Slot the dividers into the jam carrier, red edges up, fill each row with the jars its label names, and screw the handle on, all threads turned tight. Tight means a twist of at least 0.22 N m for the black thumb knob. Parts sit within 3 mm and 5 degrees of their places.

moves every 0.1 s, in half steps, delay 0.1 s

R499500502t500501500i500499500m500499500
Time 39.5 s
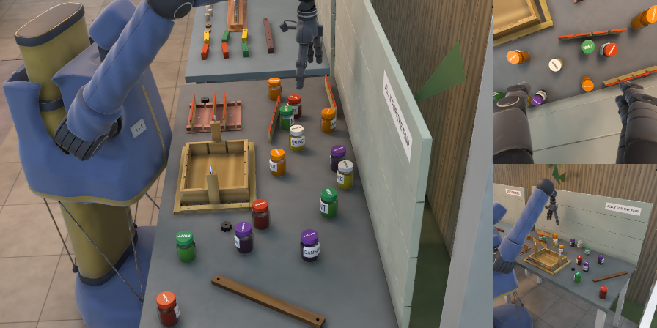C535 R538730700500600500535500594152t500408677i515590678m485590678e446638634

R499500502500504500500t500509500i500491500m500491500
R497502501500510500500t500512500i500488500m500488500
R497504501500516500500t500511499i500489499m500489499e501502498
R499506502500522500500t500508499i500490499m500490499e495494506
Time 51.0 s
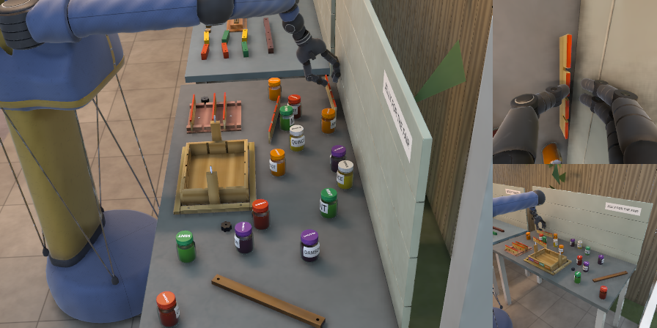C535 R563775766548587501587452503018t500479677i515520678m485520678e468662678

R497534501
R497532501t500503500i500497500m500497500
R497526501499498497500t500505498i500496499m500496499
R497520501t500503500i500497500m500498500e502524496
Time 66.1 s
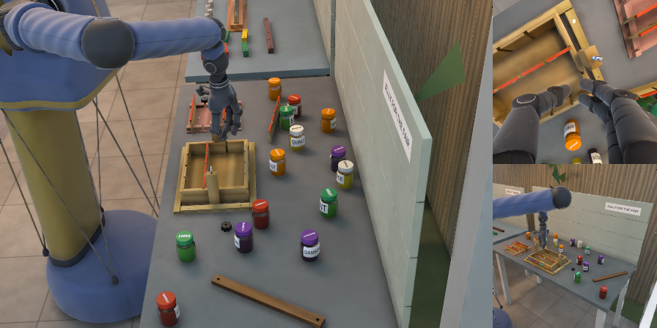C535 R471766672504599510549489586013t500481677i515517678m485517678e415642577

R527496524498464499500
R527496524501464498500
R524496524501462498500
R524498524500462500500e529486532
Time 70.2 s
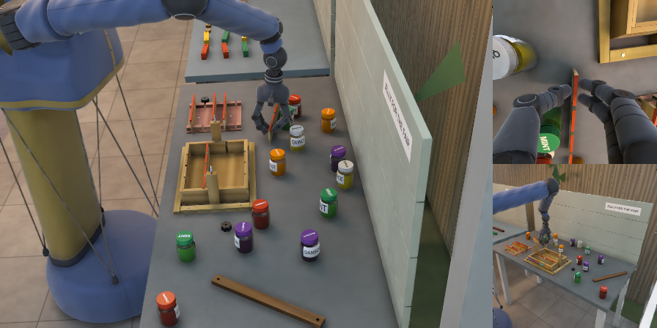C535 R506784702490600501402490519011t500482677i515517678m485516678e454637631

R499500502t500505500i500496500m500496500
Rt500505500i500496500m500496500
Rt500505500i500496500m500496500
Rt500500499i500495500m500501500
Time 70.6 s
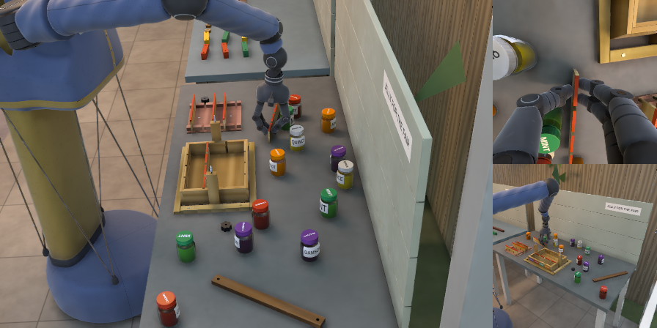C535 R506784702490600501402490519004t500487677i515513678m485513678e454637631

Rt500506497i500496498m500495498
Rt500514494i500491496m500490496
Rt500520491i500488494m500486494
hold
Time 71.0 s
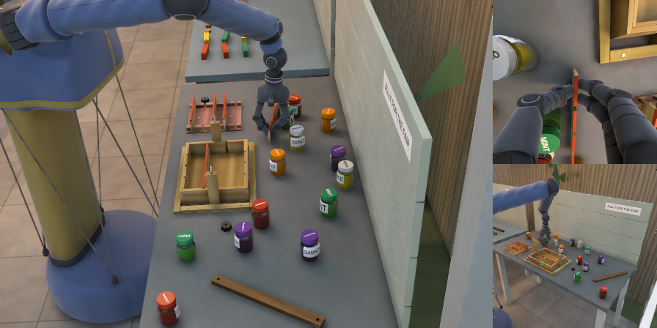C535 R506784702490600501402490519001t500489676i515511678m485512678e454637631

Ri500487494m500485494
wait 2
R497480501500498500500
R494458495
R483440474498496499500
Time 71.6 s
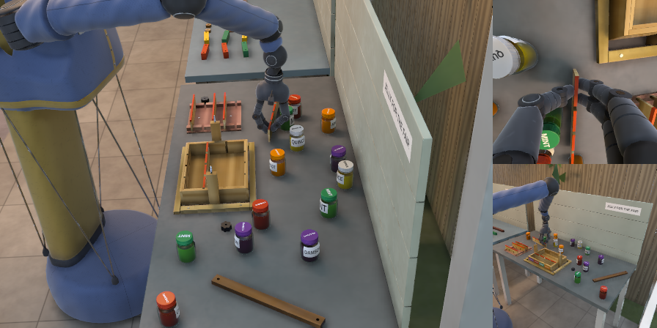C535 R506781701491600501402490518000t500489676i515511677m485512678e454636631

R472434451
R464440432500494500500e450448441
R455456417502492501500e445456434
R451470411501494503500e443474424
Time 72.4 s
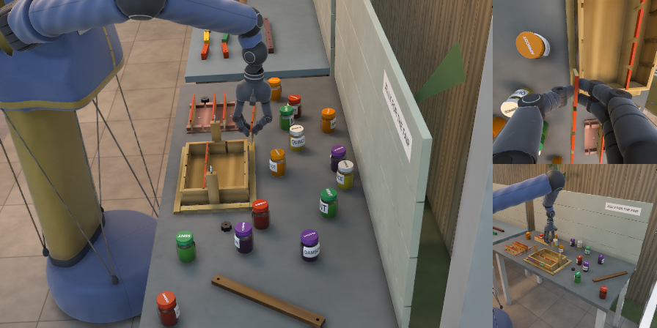C535 R490764668491600500401491510000t500489676i515511677m485512678e433624602

R449496407500494500500e430526418
R449500405499494502500
R450498408497494501500
R450502410497494501500
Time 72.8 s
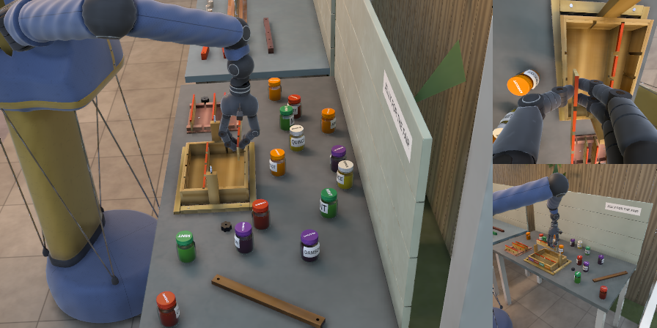C535 R479763646491600500401491505000t500489676i515511677m485512678e417627584

R451506411499494502500e425532434
R460514426500496500500e436540443
R470520446498496499500
R483516474
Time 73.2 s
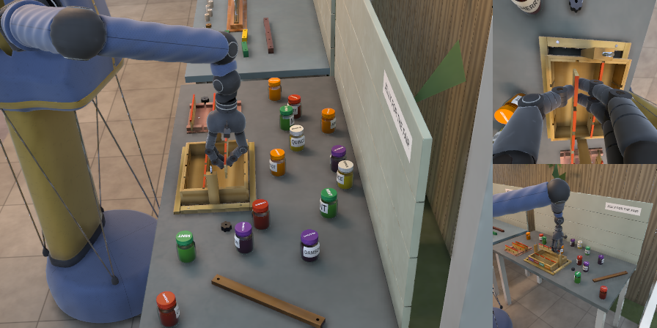C535 R470766628491600500400491501000t500489676i515511677m485512678e401632570

R494512493
hold
R499502502
hold
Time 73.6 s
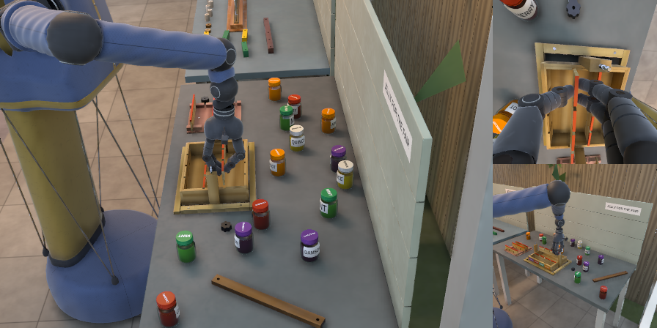C535 R469768625491600499400491500000t500489676i515511677m485512678e399634568

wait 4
R499498502
R502496501500502500500
R502500501499504502500
R501506503
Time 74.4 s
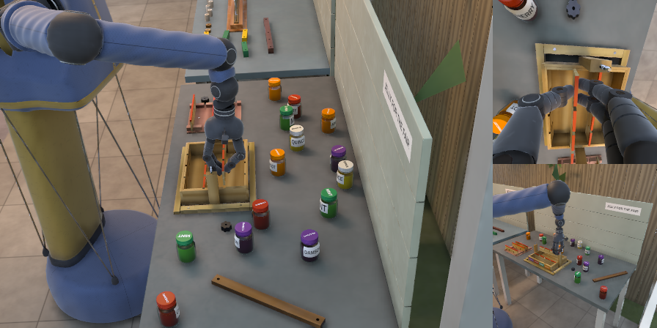C535 R469768625490600499400490501000t500489676i515511677m485512678e399634568

R496508503500500500500
R492504503
R491502505
R495504506
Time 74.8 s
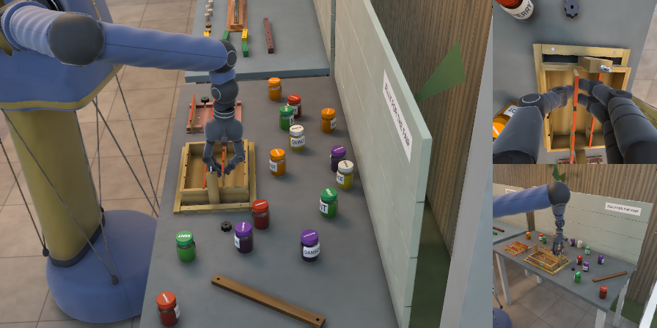C535 R468769625490599499401490502000t500489676i515511677m485512678e400635568

R500506504
R505504503
R507500503
R509498504
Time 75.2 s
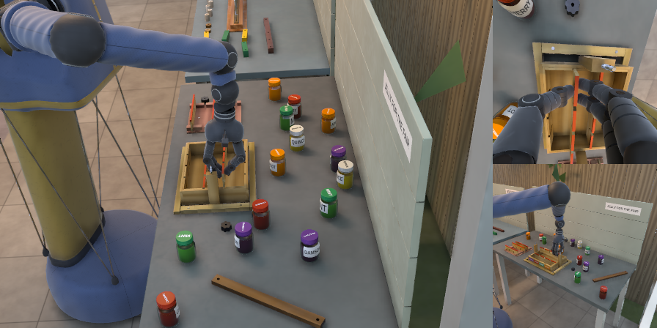C535 R469771626490599499401490502000t500489676i515511677m485512678e401636568

R505500503
R497504501
R493506501
R493508501
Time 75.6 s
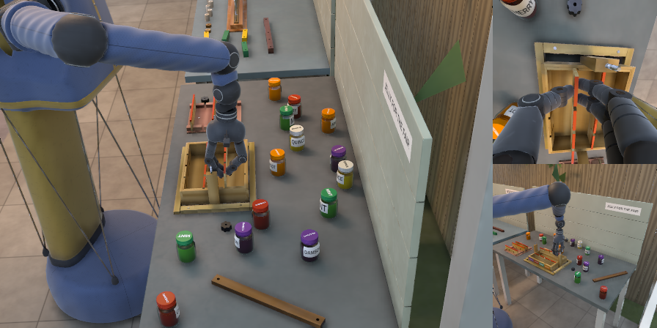C535 R470771626490599499401490502000t500489676i515511677m485512678e401636569

R493512501
R496514500
R496514500
R499500502500500500500t500516492m500484492
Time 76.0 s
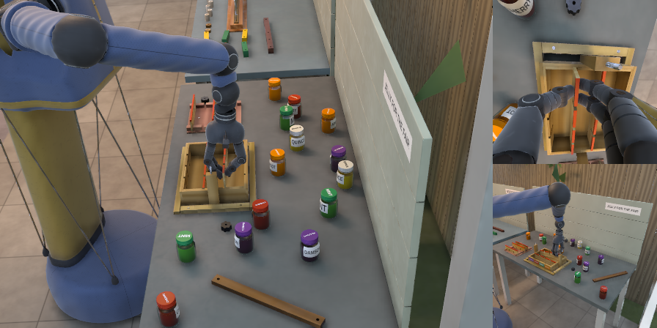C535 R469772626490600498400490502000t500490675i515512677m485512678e401637569

R497498501
hold
hold
hold
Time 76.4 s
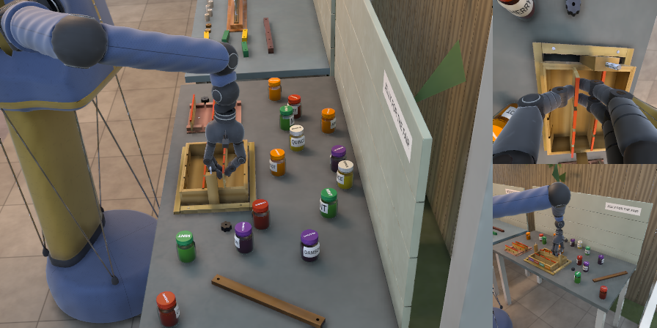C535 R469772626490599498400490502000t500490675i515512677m485512678e401636569

hold
R497500501
R497498501504500500500
R498496499
R498496499505500503500
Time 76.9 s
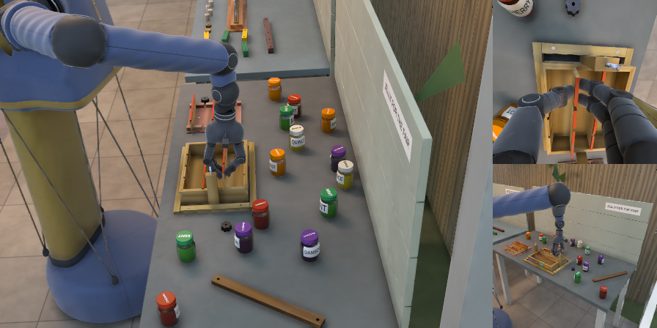C535 R469771626490600499401490502000t500490675i515512677m485512678e400637568

R498496499507502503500
R500496500508502502500
R498496499508500502500
R497496501508500502500
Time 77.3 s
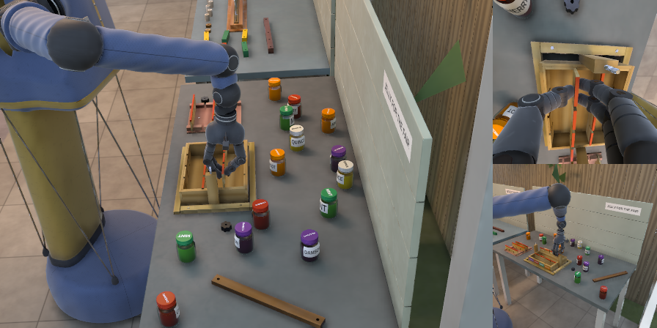C535 R469771625488599504401488502000t500490676i515512677m485512678e398637566

R499496502507500503500
hold
hold
hold
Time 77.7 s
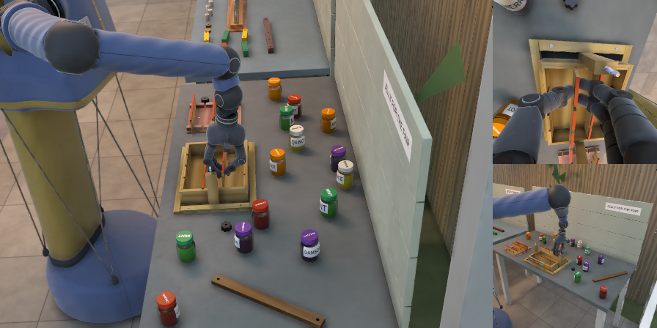C535 R469770625486599508401486501000t500490676i515512677m485512678e397638566

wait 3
R497498501501500498500
R496498498502498496500
R497500496503498495500
R498502499
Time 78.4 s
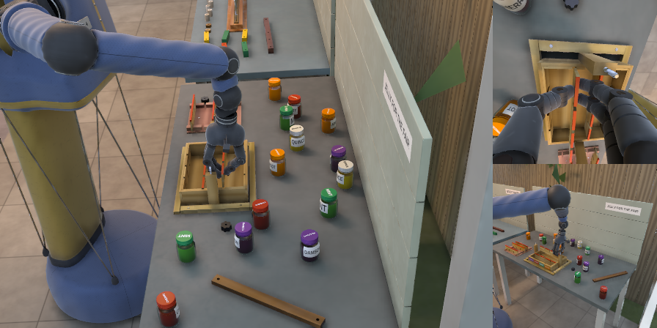C535 R469770625487599509401487501000t500490676i515512677m485512678e396639565

R499504502
R499506502
hold
R498500504500498500500
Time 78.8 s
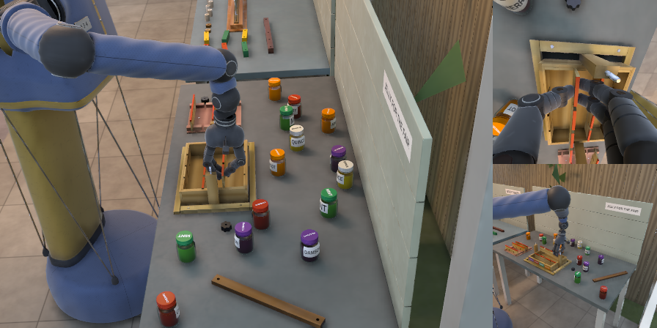C535 R469771624489599510401489500000t500490676i515512677m485512678e395640564

R498500504497498501500
R498502504496502500500
R500502504
R498502504
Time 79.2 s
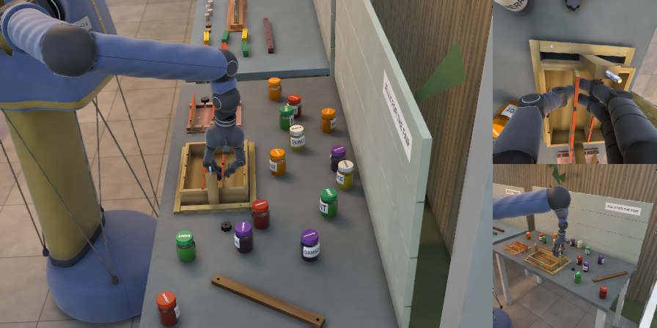C535 R469772624489599508401489500000t500490676i515512677m485512678e396639564

R498504504498498499500t500515493i500486494m500483492
R498508504
R499506502
R499502502
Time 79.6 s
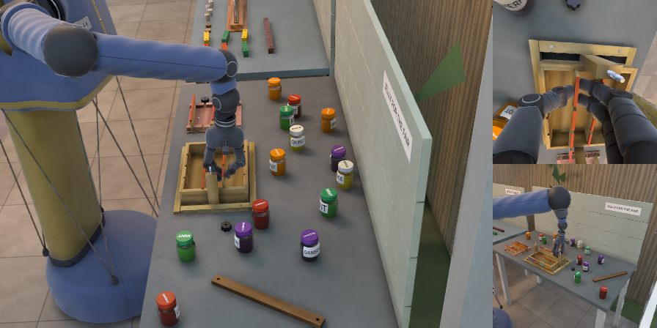C535 R469773625489599507401489500000t500489676i515512677m485512677e397640565

hold
hold
hold
R499510502
R499522502
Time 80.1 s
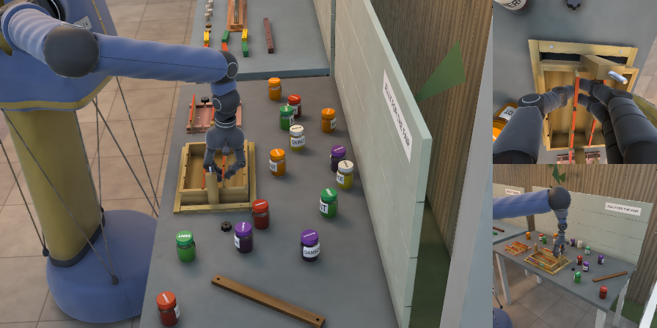C535 R469774625489599507401489500000t500489676i515512677m485512677e397640565

R498526504e507526499
R498524504e500540491
R497522501e499534493
R499516502e503516499
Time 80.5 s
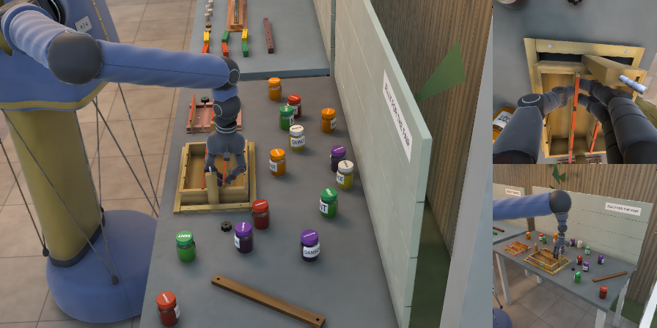C535 R469779625489599507401489500000t500489676i515512677m485512677e398646564

R500510504e505510503
R499508502e504508502
Re500504500
hold
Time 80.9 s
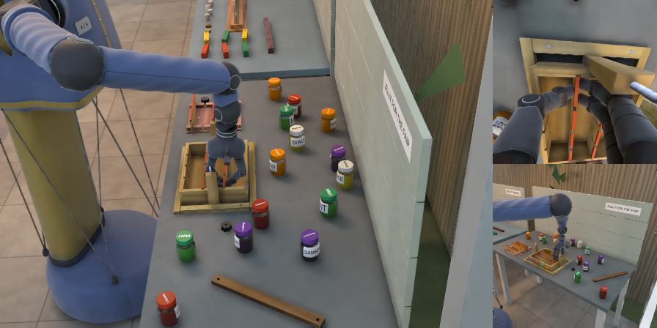C535 R469782625489599507401489500000t500490676i515512677m485512677e398648564

hold
Rt500508497i500493498m500491497
Rt500499500i500499500m500499500
Rt500499500i500501500m500501500
R499502502t500498500i500503500m500503500
Rt500497500i500504500m500504500
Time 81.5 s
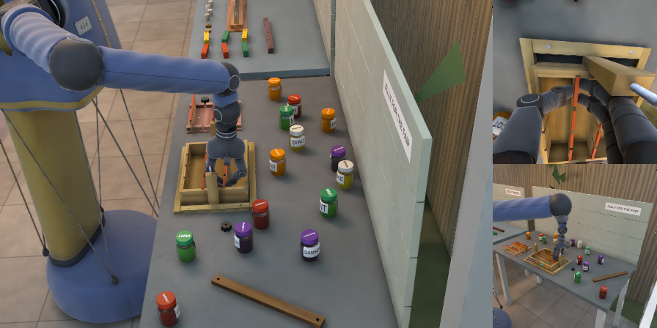C535 R469782625489599507401489500003t500487676i515514678m485513678e398648564

hold
Rt500496500
hold
Rt500497500
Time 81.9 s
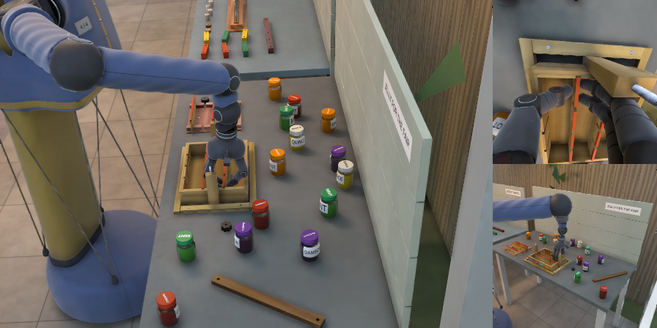C535 R469783625489599507401489500011t500484676i515517678m485517678e398648564

hold
Rm500501500
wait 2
R499480502
R498460504
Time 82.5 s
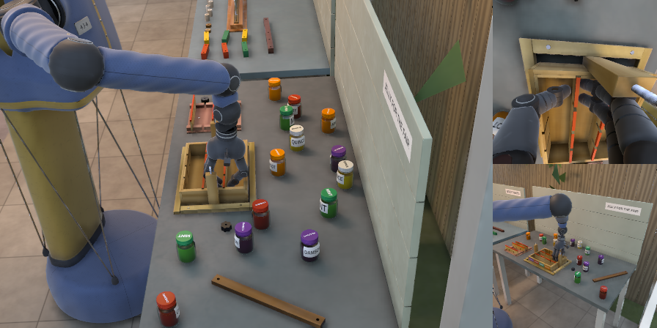C535 R469782625489599507401489500013t500481676i515517678m485518678e398648564

R497440507
R494428517
R489422537
R482424558497500501500
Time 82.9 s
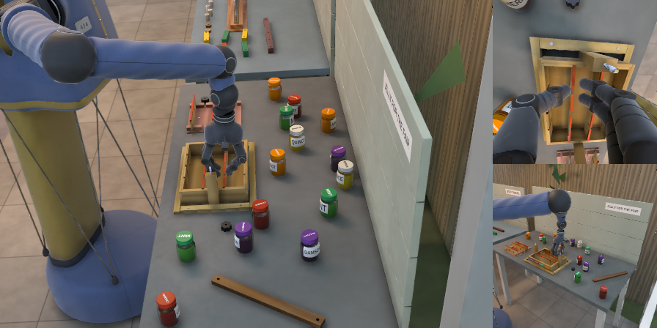C535 R468768627490599507401490500013t500481676i515517678m485518678e395643563

R479436578e517460519
R473450589e529464527
R473462595499500502500
R470472596497500501500
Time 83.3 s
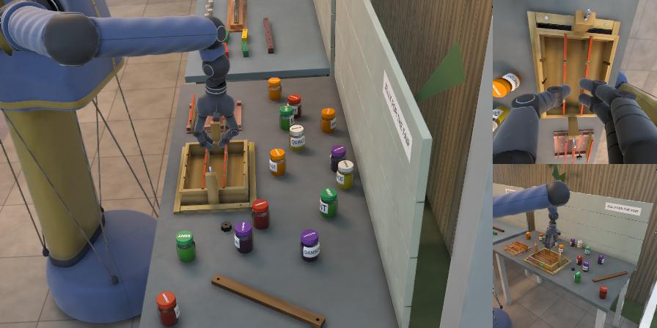C535 R463755644490599505401490500013t500481676i515517678m485518678e398634567

R471478599
R469482603e548484538
R469488603e551484542
R470492601500498500500
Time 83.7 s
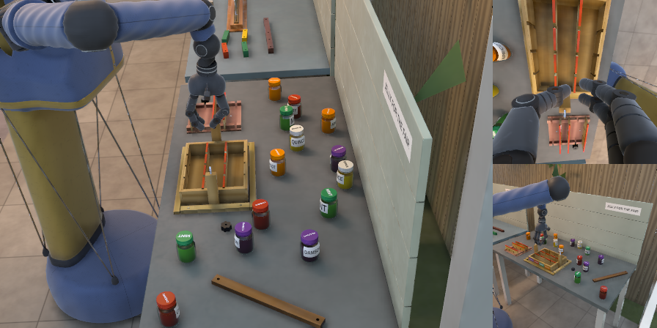C535 R456751665490599504401490501013t500481676i515517678m485518678e408630575

R470494601
R470494601499500502500
R470498601e566492566
R469502603500500500500
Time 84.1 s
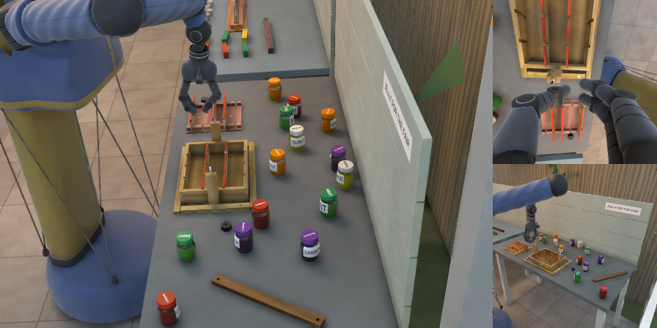C535 R449750687490599502401490500013t500481676i515517678m485518678e421628587

R469506603500500500500
R469514598
R472524597498500499500e570512586
R472536593e569520592
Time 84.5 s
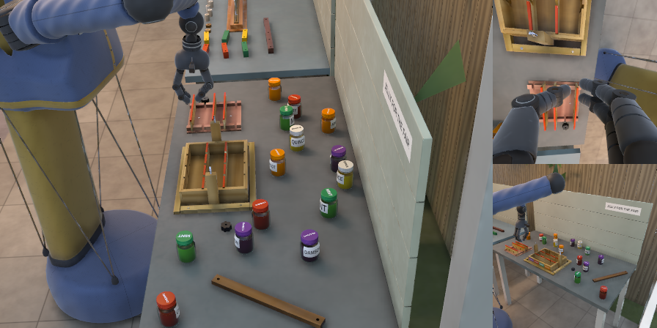C535 R442752709490600501400490500013t500481676i515517678m485518678e436628605

R475552581e562540580
R481568564500500500500e555556566
R488568539e539556543
R494558517500500500500e523548522
